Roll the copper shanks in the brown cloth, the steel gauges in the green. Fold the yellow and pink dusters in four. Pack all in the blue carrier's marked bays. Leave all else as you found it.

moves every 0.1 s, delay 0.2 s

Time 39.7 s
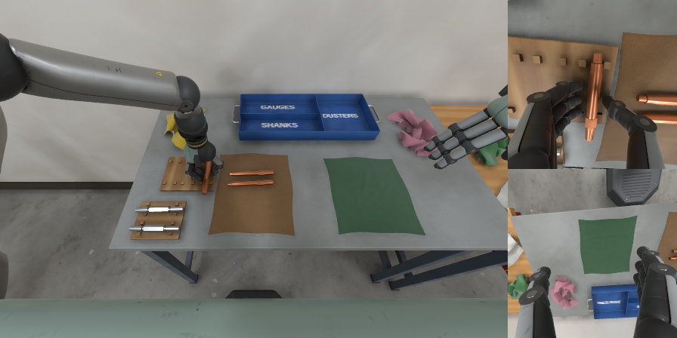C555 R613583321500600501400500500126t500425645i523574647m500574647r477574647e629498248 L462648355500600500600500500030t500524645i523477646m500477647r477477646e412535317 E500554

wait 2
Lt500498500i500503500m500503500r500503500
Lt500496499i500502500m500502500r500502500
Lt500499500i500501500m500501500r500501500
Lt500499500i500501500m500501500
Lt500494498i500503499m500504499r500503499
Lt500498500i500502500m500502500r500502500
Lt500498500
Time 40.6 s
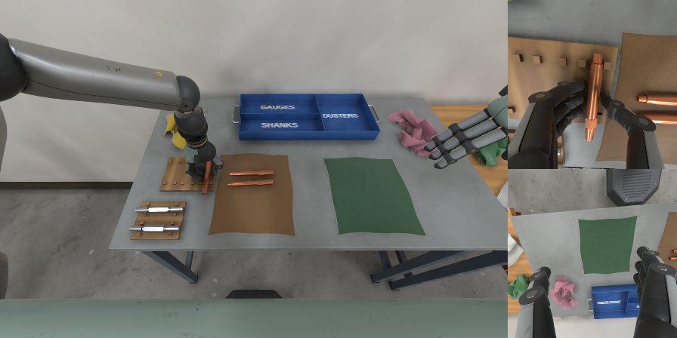C555 R613583321500600501400500500126t500425645i523574647m500574647r477574647e629498248 L462648355500600500600500500026t500522645i523479646m500479646r477479646e412535317 E500554

Lt500491497i500505499m500505499r500505499
Lt500499501i500501500m500502500r500501500
Lt500497500i500502500m500502500r500502500
Lt500494498i500503499m500503499r500503499
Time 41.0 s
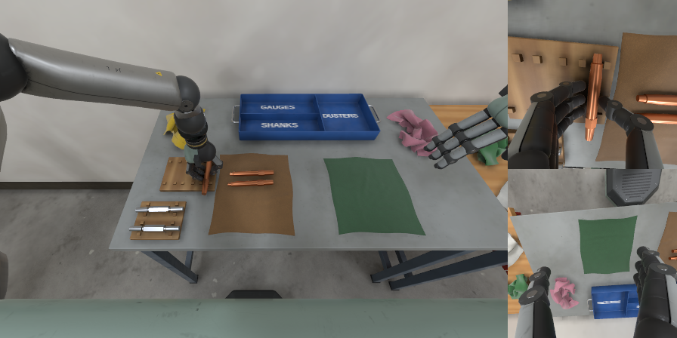C555 R613583321500600501400500500126t500425645i523574647m500574647r477574647e629498248 L462648355500600500600500500016t500517643i523482646m500483646r477483646e412535317 E500554

Lt500485494i500508498m500508498r500508498
Lt500483493i500509497m500510497r500510497
Lt500485493i500509497
Lt500484493i500510497m500511497r500510497
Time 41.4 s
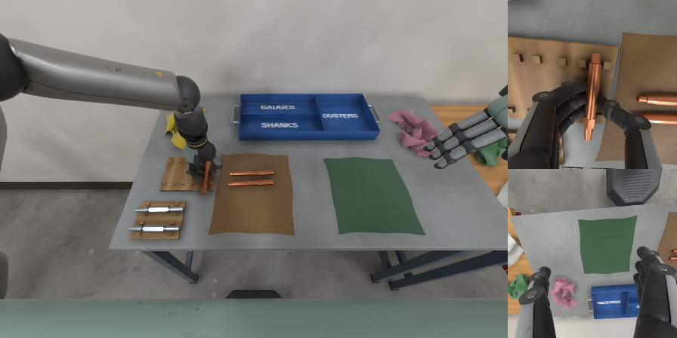C555 R613583321500600501400500500126t500425645i523574647m500574647r477574647e629498248 L462648355500600500600500500012t500514643i523484646m500484646r477484646e412535317 E500554

Lr500511497
hold
Lm500510496
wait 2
L500495499
L500490499
L499484499
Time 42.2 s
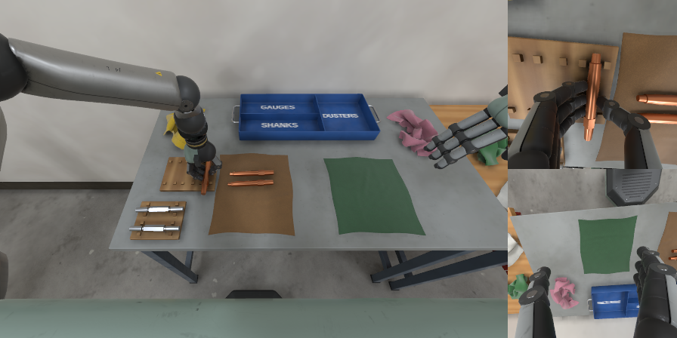C555 R613583321500600501400500500126t500425645i523574647m500574647r477574647e629498248 L462648355500600500600500500012t500514643i523485646m500485646r477485646e412535317 E500554

L499481499
L499481499
L499485499
L499492499
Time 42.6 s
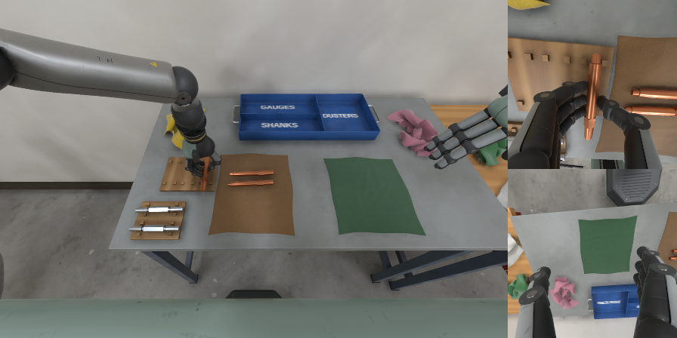C555 R613583321500600501400500500126t500425645i523574647m500574647r477574647e629498248 L462642355500600501600500501012t500514643i523485646m500485646r477485646e411532316 E500554

hold
hold
hold
L501498498500499500500
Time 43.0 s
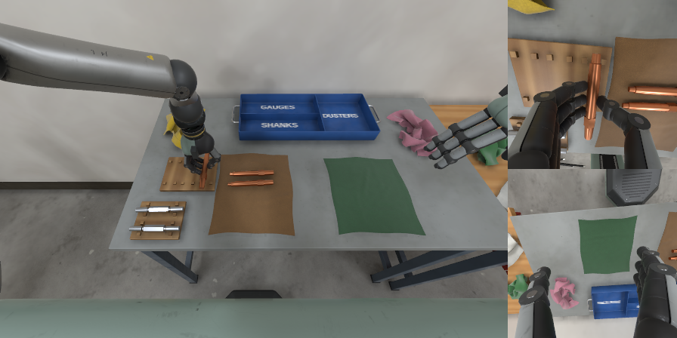C555 R613583321500600501400500500126t500425645i523574647m500574647r477574647e629498248 L462639355500600500600500501012t500514643i523485646m500485646r477485646e411530315 E500554

L503498496500497500500
L505497495500493500500
L508496494500491500500
L510496493500488500500
L512496491500486500500
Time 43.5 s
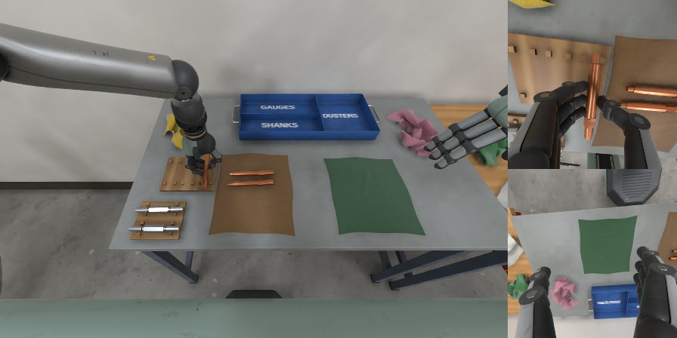C555 R613583321500600501400500500126t500425645i523574647m500574647r477574647e629498248 L464639354500600500600500506012t500514643i523485646m500485646r477485646e411530315 E500554

L513496490499484500500
L515496489499483500500
L515496489500483500500
L515495489500482500500
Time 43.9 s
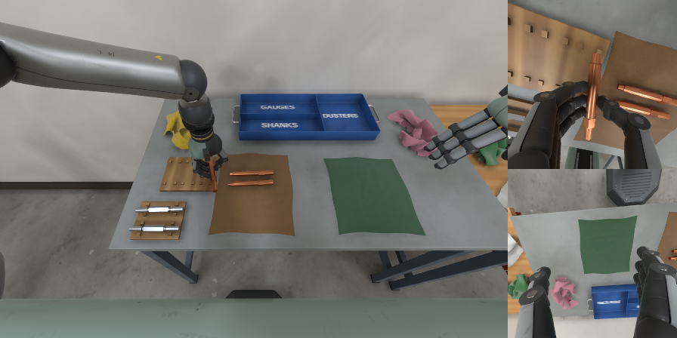C555 R613583321500600501400500500126t500425645i523574647m500574647r477574647e629498248 L469637351500600500596500526012t500514643i523485646m500485646r477485646e413531316 E500554

L515495490500481500500
L515496490500481500500
L514497490500483500500
L513497491500484500500
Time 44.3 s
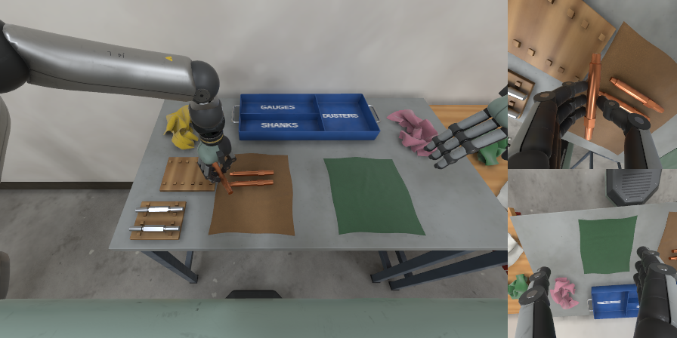C555 R613583321500600501400500500126t500425645i523574647m500574647r477574647e629498248 L476636346500600500586500552012t500514643i523485646m500485646r477485646e416532318 E500554

L511498492500484499500e509503503
L510499493499484499500e508501502
L510500493499484500500e508504503
L510500492500483500500e508506503
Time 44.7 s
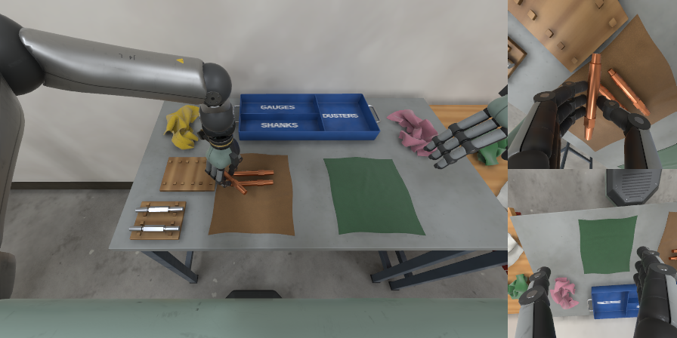C555 R613583321500600501400500500126t500425645i523574647m500574647r477574647e629498248 L482636343500600500570500572012t500514643i523485646m500485646r477485646e419534319 E500554

L510500492500482500500
L509501492500482500500
L509502493500482500500t500484493r500511495
L509503493500482500500
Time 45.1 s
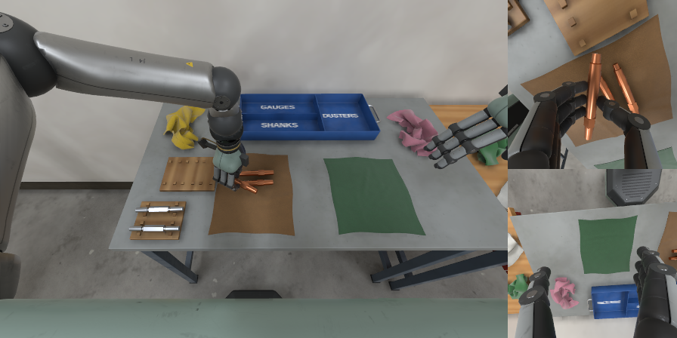C555 R613583321500600501400500500126t500425645i523574647m500574647r477574647e629498248 L487636340500600499548501587012t500514643i523485646m500485646r477485646e422536320 E500554

L509503494500483500500e509500502
L508504494500484500500e512496502
L508504494500486500500e511499502
L507505495500488500500e509505502
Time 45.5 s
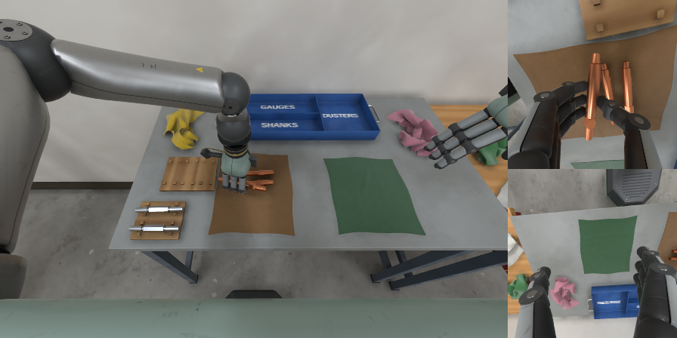C555 R613583321500600501400500500126t500425645i523574647m500574647r477574647e629498248 L491638338500600499523501597012t500515644i523485646m500485646r477486646e426538321 E500554

L507507496500491500500e508507502
L506508497501494499500
L505515497501497499500
L504520498500499500500
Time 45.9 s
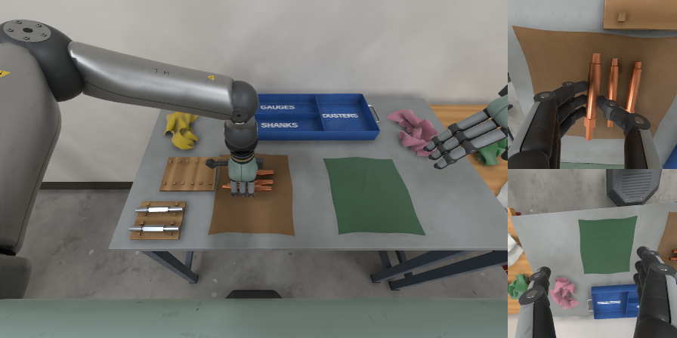C555 R613583321500600501400500500126t500425645i523574647m500574647r477574647e629498248 L495641336500600499505501600012t500515644i523485646m500485646r477486646e430539322 E500554

L502513499
L500504499
hold
hold
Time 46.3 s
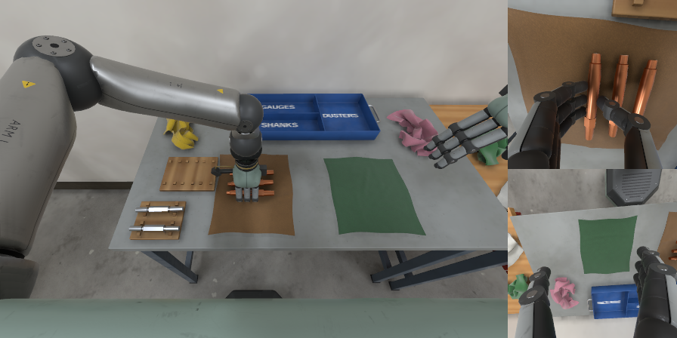C555 R613583321500600501400500500126t500425645i523574647m500574647r477574647e629498248 L497648336500600499502501600012t500515644i523485646m500485646r477486646e433544323 E500554

hold
hold
hold
L499500500
L499501500
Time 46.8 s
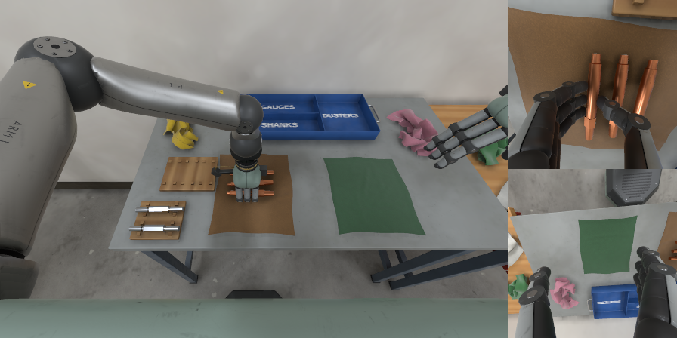C555 R613583321500600501400500500126t500425645i523574647m500574647r477574647e629498248 L497648336500600500502500600012t500515644i523485646m500485646r477486646e433544323 E500554

L499502499
L499503499
L499504499
L500503499
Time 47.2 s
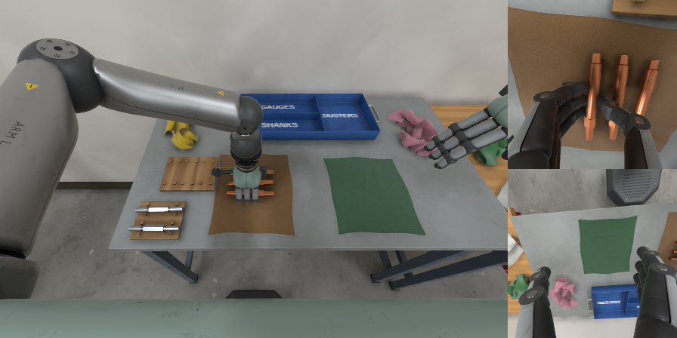C555 R613583321500600501400500500126t500425645i523574647m500574647r477574647e629498248 L497650336500600500502500600012t500515644i523485646m500485646r477486646e433544323 E500554

L499498499
hold
hold
hold
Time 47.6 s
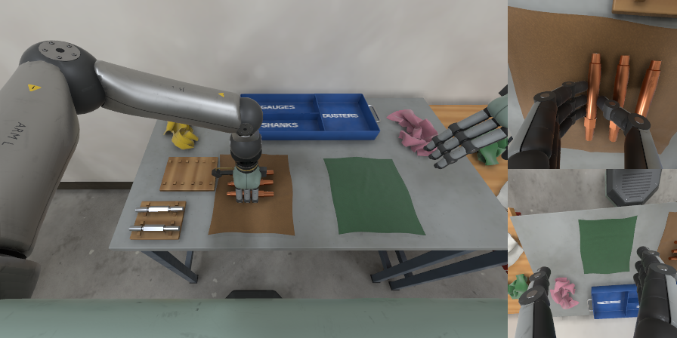C555 R613583321500600501400500500126t500425645i523574647m500574647r477574647e629498248 L497650336500600500502500600012t500515644i523485646m500485646r477486646e433545323 E500554

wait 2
Lt500485494i500508497m500508497r500508497
Lt500488495i500507498m500507498r500507497
L500499498t500491496i500505498m500505498r500505498
Lt500497499i500502500m500502500r500502500
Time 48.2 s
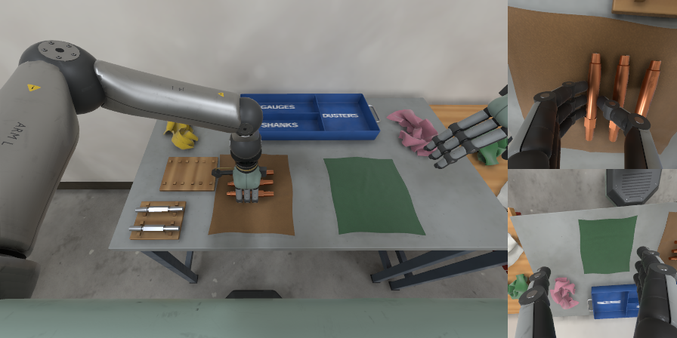C555 R613583321500600501400500500126t500425645i523574647m500574647r477574647e629498248 L497650336500600500502500600012t500515644i523485646m500485646r477486646e433545323 E500554

L499499498t500500499i500499500m500500499r500501500
Lt500500499m500499500r500499500
L499499498t500500499i500499500
Lt500501500i500499500m500499500r500499500
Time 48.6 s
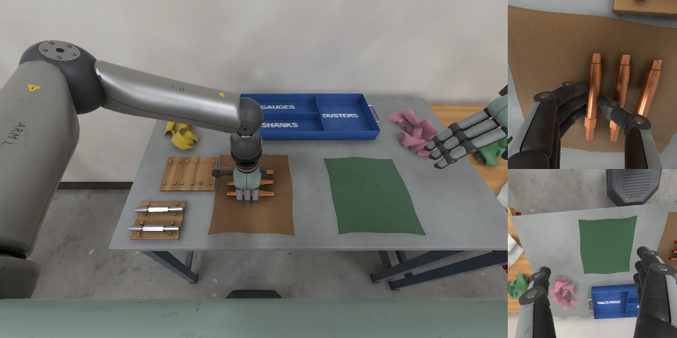C555 R613583321500600501400500500126t500425645i523574647m500574647r477574647e629498248 L497650336500600500502500600014t500516644i523485646m500485646r477485646e433545323 E500554

Lt500502500i500498500m500497500r500497500
Lm500498500
Lr500498500
Lt500502500i500499500m500499500r500498500
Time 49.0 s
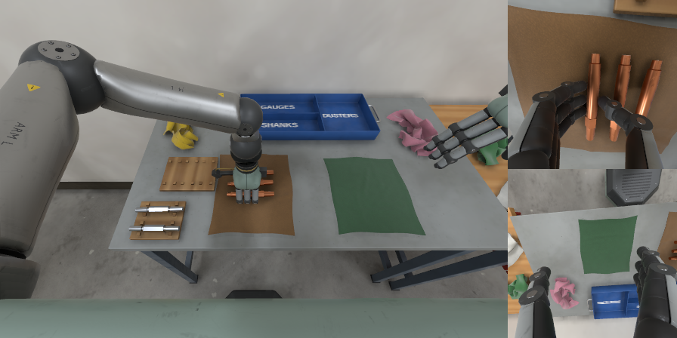C555 R613583321500600501400500500126t500425645i523574647m500574647r477574647e629498248 L497650335500600500502500600017t500518644i523483646m500483646r477484646e433545323 E500554

Lt500502501i500499500m500498500
Lt500502501i500499500
Li500499500
hold
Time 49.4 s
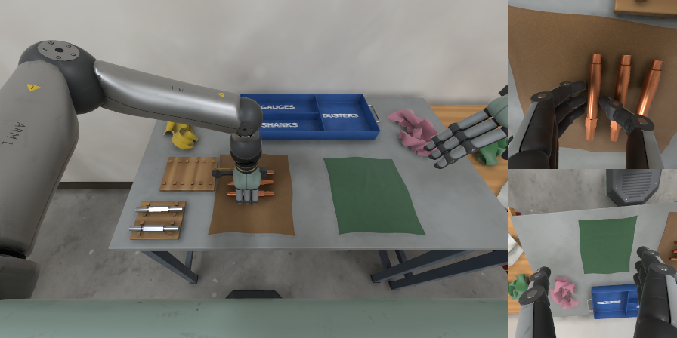C555 R613583321500600501400500500126t500425645i523574647m500574647r477574647e629498248 L497650335500600500502500600020t500520644i523481646m500481646r477481646e433545323 E500554

Lt500501500
L499498499i500499500m500499500r500499500
L499489499t500501500
L499480499t500502500i500498500m500498500r500497500
L499482499t500503500i500497500m500497500
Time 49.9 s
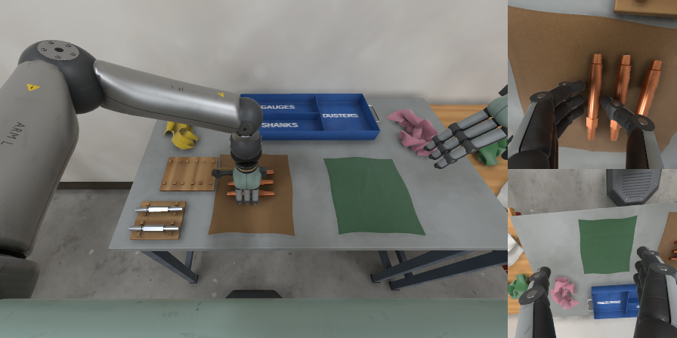C555 R613583321500600501400500500126t500425645i523574647m500574647r477574647e629498248 L497649335500600500502500600024t500521645i523480646m500480646r477480646e433545323 E500554

L499490499m500498500
L499495499t500505500i500495500m500496500r500496500
L499497500500499500500t500502500i500498500m500498500r500498500
L499497501t500505500i500495500m500495500r500495500
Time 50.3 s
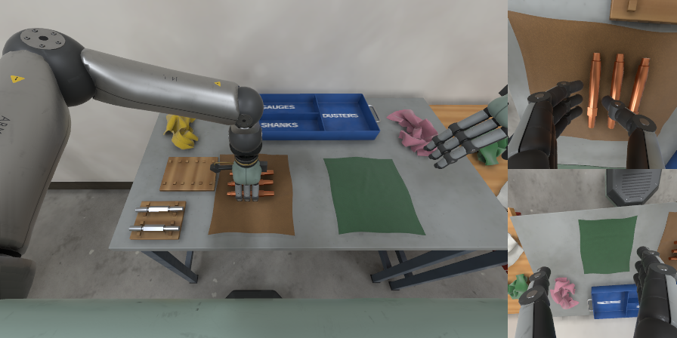C555 R613583321500600501400500500126t500425645i523574647m500574647r477574647e629498248 L497643335500600500502500600029t500524645i523478646m500477646r477478646e432541323 E500554

L499497501t500502500i500498500m500498500r500498500
L499498501t500505500i500495500m500495500r500495500
L499498501t500502500i500499500m500498500r500498500
L499498502t500505500i500496500m500496500r500495500
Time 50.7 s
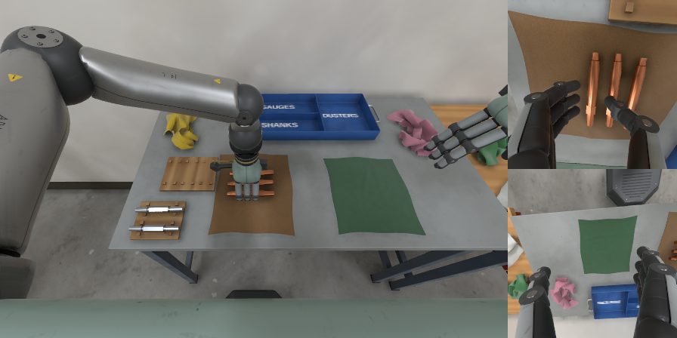C555 R613583321500600501400500500126t500425645i523574647m500574647r477574647e629498248 L497642336500600500501500600036t500528645i523473646m500474646r477474646e432541322 E500554

L499498503500499500500t500502500i500499500m500499500r500498500
L499498502t500505500i500495500m500496500r500496500
L499498502t500502500i500498500m500498500r500499500
L499499502t500505500i500495500m500495500r500496500
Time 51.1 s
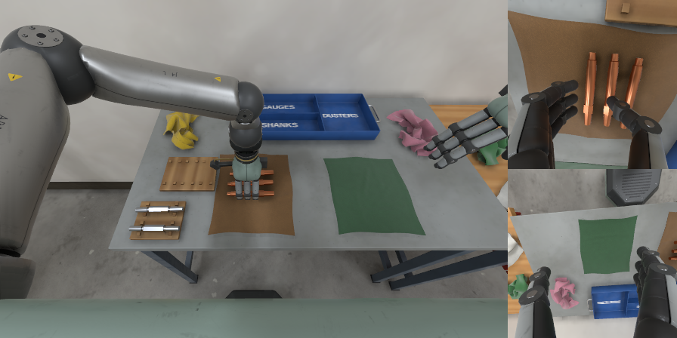C555 R613583321500600501400500500126t500425645i523574647m500574647r477574647e629498248 L497642337500600500500500600043t500531645i523470647m500470646r477470646e432540322 E500554

L500499502t500502500i500499500m500498500r500498500
L500499502t500505500i500496500m500495500r500495500
L499499502501499500500t500502500i500498500m500499500r500498500
L499499503t500505500i500495500m500496500r500495500
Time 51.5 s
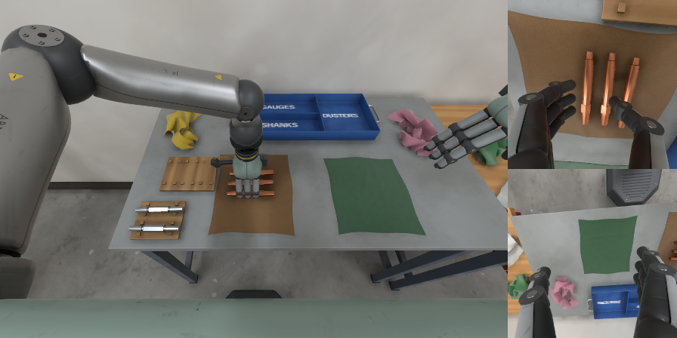C555 R613583321500600501400500500126t500425645i523574647m500574647r477574647e629498248 L497642339500600499500501600050t500535645i523467646m500467646r477467646e432540322 E500554

L499499503t500502500i500498500m500499500r500498500
L499499502t500505500i500495500m500495500r500496500
L499499501t500502500i500499500m500498500r500499500
L499499502t500504500i500496500m500495500r500496500
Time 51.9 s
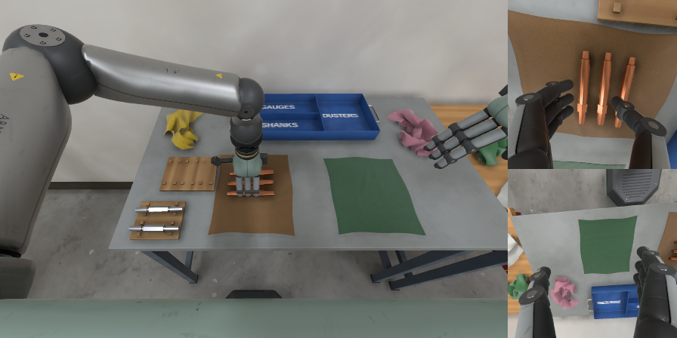C555 R613583321500600501400500500126t500425645i523574647m500574647r477574647e629498248 L497641340500600500499500600057t500538645i523463646m500464646r477463646e433540323 E500554

L500499502t500502500i500499500m500498500r500498500
L500500502t500505500i500495500m500495500r500495500
L499500503t500502500i500498500m500499500r500499500
L499501503t500504500i500495500m500496500r500496500
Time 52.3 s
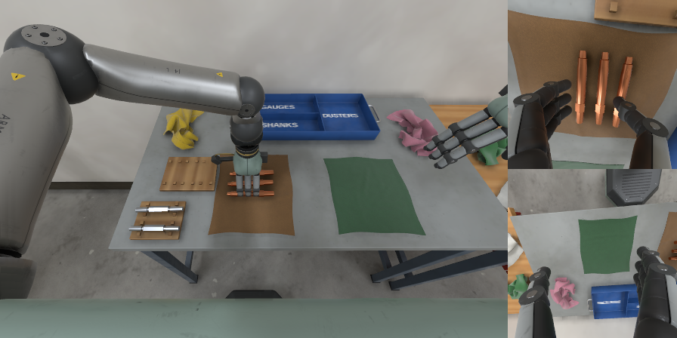C555 R613583321500600501400500500126t500425645i523574647m500574647r477574647e629498248 L497641342500600500499500600064t500541645i523461646m500460646r477460646e433540323 E500554

L499501503t500501500i500499500m500499500r500499500
L499501503t500505500i500496500m500496500r500495500
L499501503t500502500i500499500m500499500r500499500
L499502502t500505500i500496500m500496500r500496500
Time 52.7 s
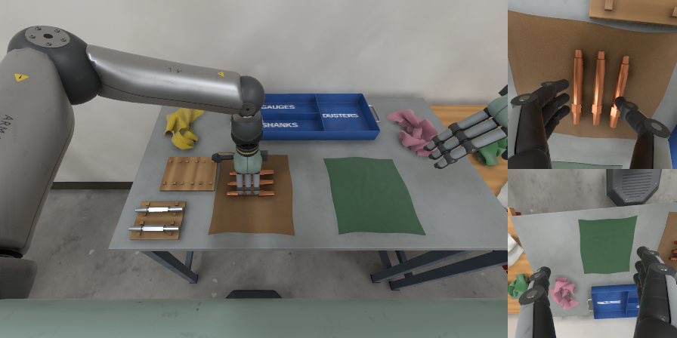C555 R613583321500600501400500500126t500425645i523574647m500574647r477574647e629498248 L497642343500600500499500600069t500544645i523457647m500457646r477457646e434541323 E500554

L499503502t500501500i500499500m500499500r500499500
L499503502t500504500i500496500m500495500r500495500
L499503501t500501500i500499500m500498500r500498500
L500504500t500505500i500495500m500495500r500496500
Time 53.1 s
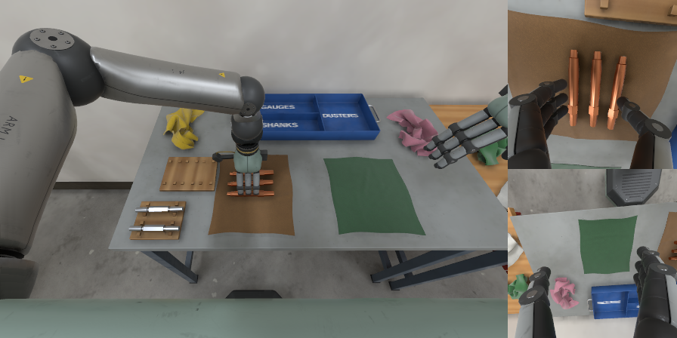C555 R613583321500600501400500500126t500425645i523574647m500574647r477574647e629498248 L497643345500600500499500600075t500547645i523454647m500455646r477455646e434541323 E500554

L500506500t500501500i500499500m500499500r500499500
L499512499t500504500i500496500m500496500r500496500
L499517499t500507500i500494500m500494500r500493500
L499512499t500511500i500490500m500491500r500490500
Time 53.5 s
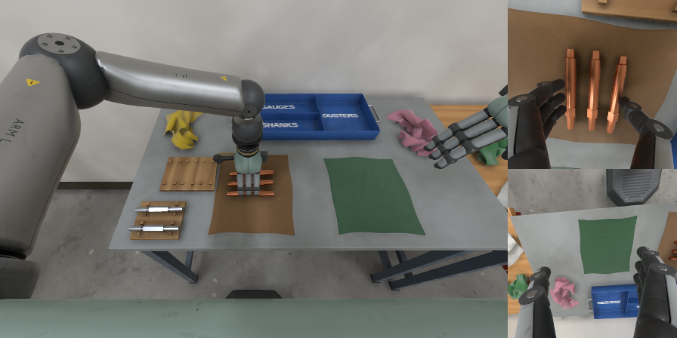C555 R613583321500600501400500500126t500425645i523574647m500574647r477574647e629498248 L498646345500600500499500600081t500550645i523451647m500451646r477451646e435543323 E500554

L498506498t500515500i500488500m500489500r500488500
L499500499t500513500i500488500m500488500r500489500
Lt500512499i500488499m500490500r500489500
Lt500510499r500494500
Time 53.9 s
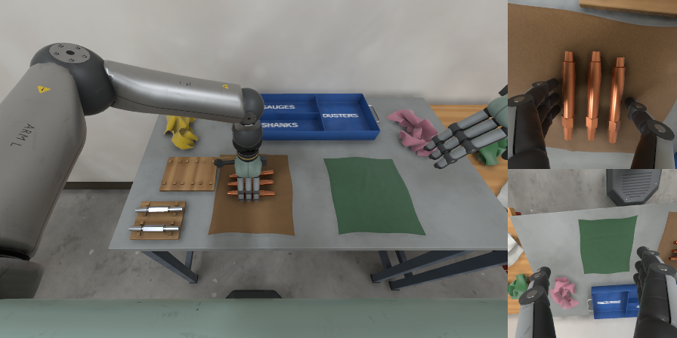C555 R613583321500600501400500500126t500425645i523574647m500574647r477574647e629498248 L497650345500600500499500600104t500562645i523441647m500440647r477440647e435546323 E500554

Lt500503499i500502500m500503500r500503500
Lt500499500i500502500m500502500r500503500
Lt500494500m500501500r500501500
L499499498t500494500i500503500m500502500r500501500
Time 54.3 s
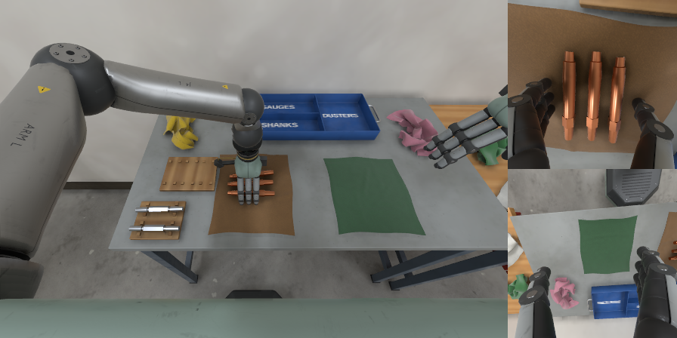C555 R613583321500600501400500500126t500425645i523574647m500574647r477574647e629498248 L497651345500600500499500600118t500571644i523434646m500435647r477435647e435546323 E500554

L499499497t500497501i500502500m500501500
L499499497t500495502i500503501m500503501r500504501
L499499497t500491502i500505501m500505501r500506501
L499499497
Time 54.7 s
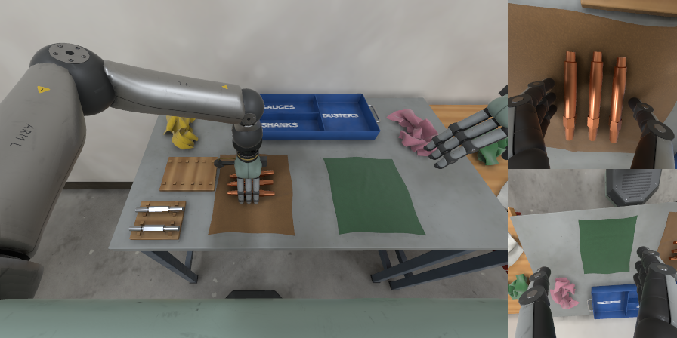C555 R613583321500600501400500500126t500425645i523574647m500574647r477574647e629498248 L497650345500600500499500600111t500566645i523437647m500437647r477436647e435546323 E500554

L499500497t500493501
L499500496t500494500i500503500m500503500r500503500
L499500496m500503500r500503500
L499500496t500495500i500503500m500503500r500503500
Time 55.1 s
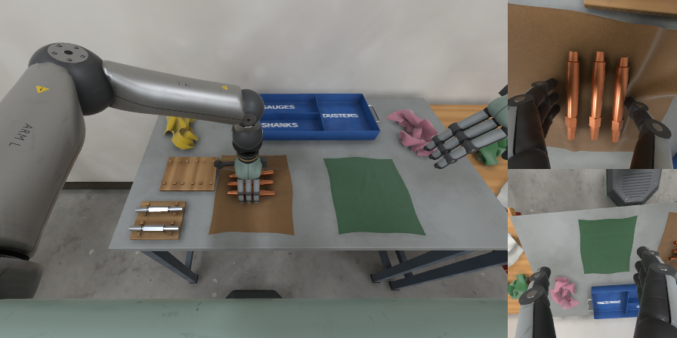C555 R613583321500600501400500500126t500425645i523574647m500574647r477574647e629498248 L497650344500600501499499600101t500559646i523441647m500441648r477441648e435546323 E500554

L500500495t500495500i500503500m500504500r500503500
L500500495t500495500i500504500m500504500r500504500
L499500496t500494500i500504500m500504500
L499500497t500494500i500504500m500504500r500504500
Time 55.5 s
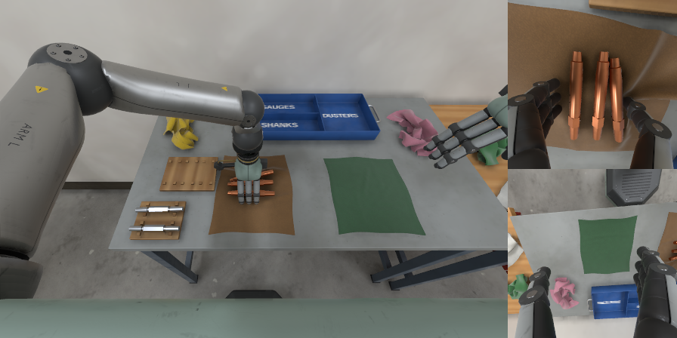C555 R613583321500600501400500500126t500425645i523574647m500574647r477574647e629498248 L498650343500600500499500600093t500556646i523444647m500445647r477444647e435546323 E500554

L499500497t500494500r500504500
L499500497t500494500i500503500m500504500r500504500
L499500497t500494500i500504500m500504500r500504500
Lt500494500i500504500m500504500r500504500
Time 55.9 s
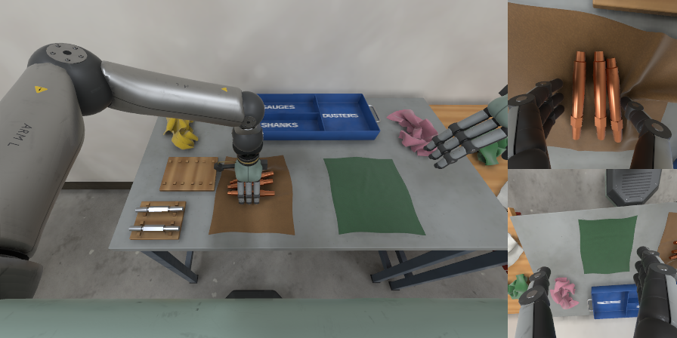C555 R613583321500600501400500500126t500425645i523574647m500574647r477574647e629498248 L498650342500600500499500600086t500552646i523448647m500448647r477448647e435546323 E500554

Lt500494500i500504500m500504500r500504500
Lt500494500i500504500m500504500r500504500
Lt500494500i500504500m500504500r500504500
L499500498t500493499m500504499r500504499
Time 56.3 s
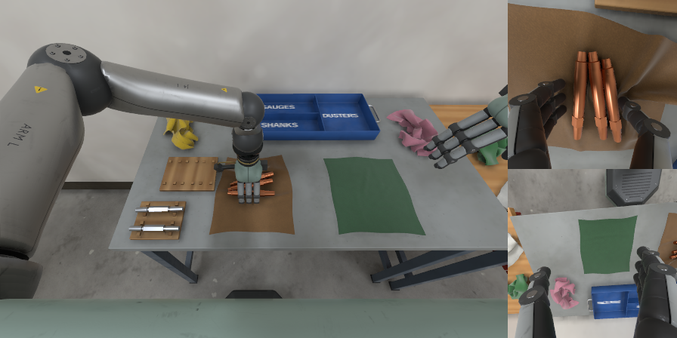C555 R613583321500600501400500500126t500425645i523574647m500574647r477574647e629498248 L498650341500600500499500600078t500548646i523453647m500452647r477452647e434546323 E500554

Lt500493499i500504499m500504499r500504499
Lt500493499i500504499m500505499r500504499
Lt500492499i500506499m500506500r500506500
Lt500492499i500506500m500506500r500507500
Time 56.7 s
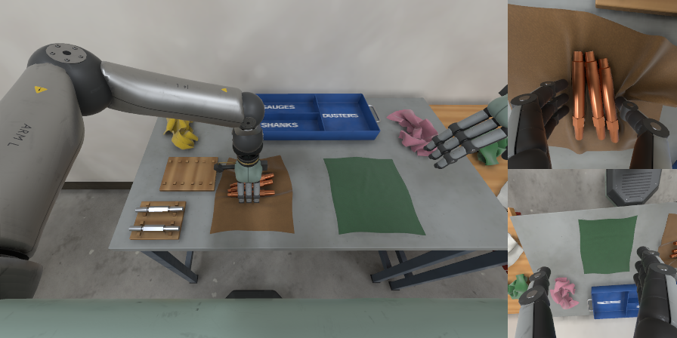C555 R613583321500600501400500500126t500425645i523574647m500574647r477574647e629498248 L498650341500600500499500600069t500543645i523457647m500457646r477457646e434546323 E500554

Lt500492499i500506500m500506500r500507500
Lt500492499i500506500m500506500r500506500
Lt500494500i500506500
Lt500496500r500503500
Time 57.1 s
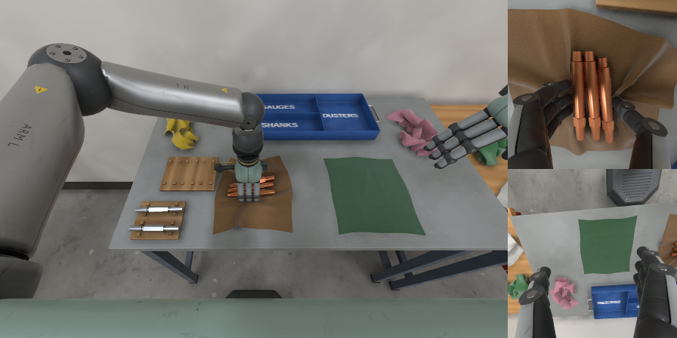C555 R613583321500600501400500500126t500425645i523574647m500574647r477574647e629498248 L498650341500600500499500600057t500538644i523461646m500463646r477463646e434546323 E500554

Lt500497500
Lt500498500i500504500m500502500r500501500
hold
Lt500498500i500503500
Lt500499500i500502500m500501500r500499500
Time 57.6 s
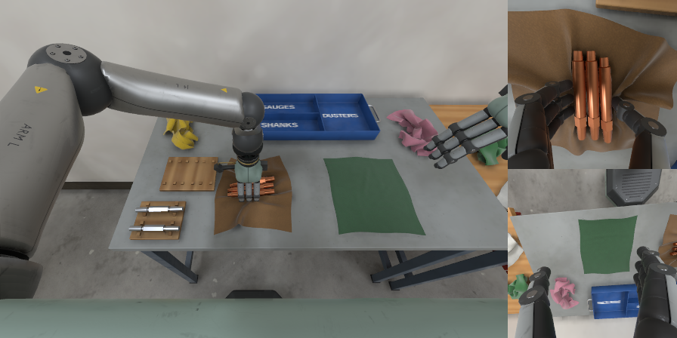C555 R613583321500600501400500500126t500425645i523574647m500574647r477574647e629498248 L498650341500600500499500600056t500538645i523463647m500464646r477465646e434546323 E500554

Lt500501500i500499500m500498500r500497500
L499500500t500503500i500498500m500496500r500495500
Lt500503500i500497500m500496500
Lt500503500
Li500499500
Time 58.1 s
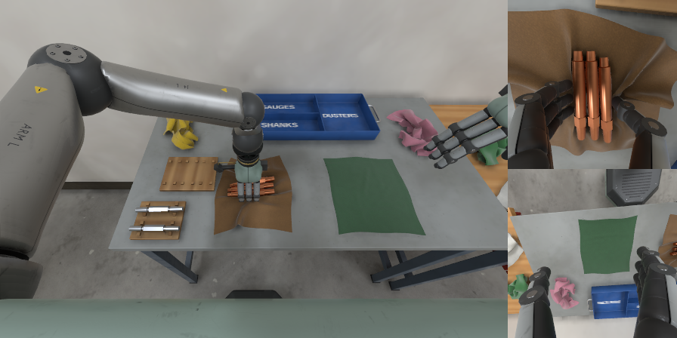C555 R613583321500600501400500500126t500425645i523574647m500574647r477574647e629498248 L498650341500600500499500600058t500539645i523462647m500463646r477463646e435546323 E500554

Lt500504500i500496500m500496500r500496500
Lt500503500m500495500
Lt500502500i500496500r500496500
Lm500497500
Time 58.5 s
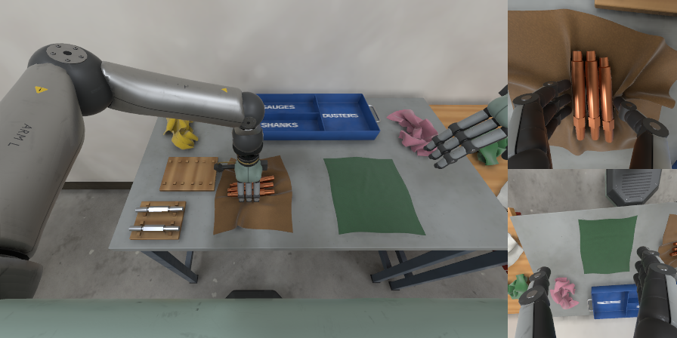C555 R613583321500600501400500500126t500425645i523574647m500574647r477574647e629498248 L498650342500600500499500600065t500542645i523459647m500459646r477459646e435546323 E500554

L498500500t500503500i500495500m500495500r500495500
L498500501t500502500i500497500m500497500r500497501
L499500501t500505500i500494500m500494500r500494501
L499500501t500502500i500497500m500497500r500497500
L499500501t500505500i500497500r500494500
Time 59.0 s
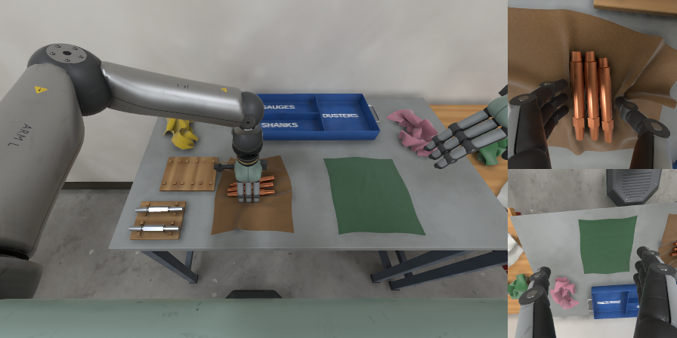C555 R613583321500600501400500500126t500425645i523574647m500574647r477574647e629498248 L497650342500600500499500600073t500545645i523455646m500454646r477455646e434546323 E500554

L499500501t500502500i500501500m500501500r500496500
L499500501t500506500i500498500m500498500r500493500
L499500501t500503500i500500501m500500501r500496500
L499500501t500506500i500496500m500497500r500494500
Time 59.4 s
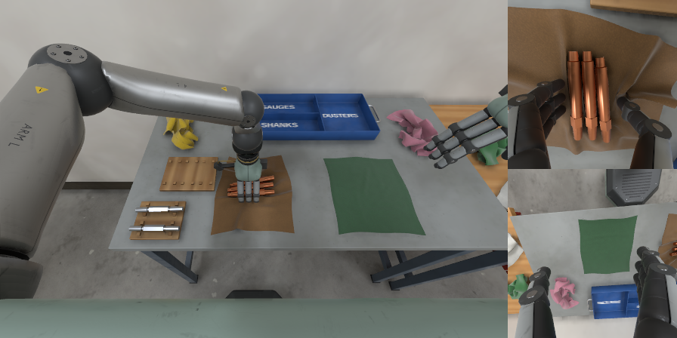C555 R613583321500600501400500500126t500425645i523574647m500574647r477574647e629498248 L497650343500600500499500600079t500548645i523451646m500451646r477450647e435546323 E500554

L499500501t500502500i500499500m500499500r500498500
L499500501t500504500i500495500m500496500r500498500
L499500501t500501500i500497500m500497500r500503500
L499500501t500505500i500494500m500494500r500499500
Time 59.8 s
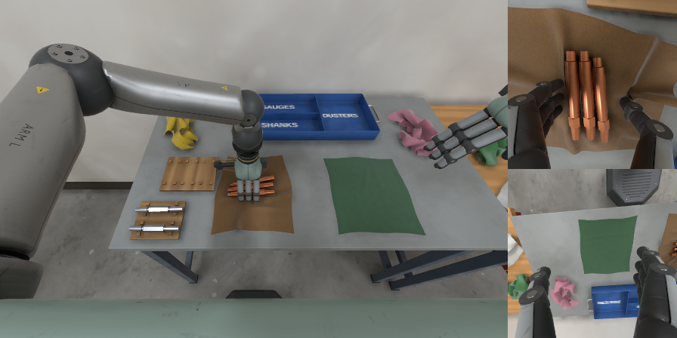C555 R613583321500600501400500500126t500425645i523574647m500574647r477574647e629498248 L497650344500600500499500600086t500552645i523449647m500449647r477445647e435546323 E500554

L499500501t500504500i500497500m500497500r500502500
L499500501t500507500i500494500m500494500r500497500
L499500501i500497500m500497500r500499500
L499500502t500508499i500494499m500494499r500495500
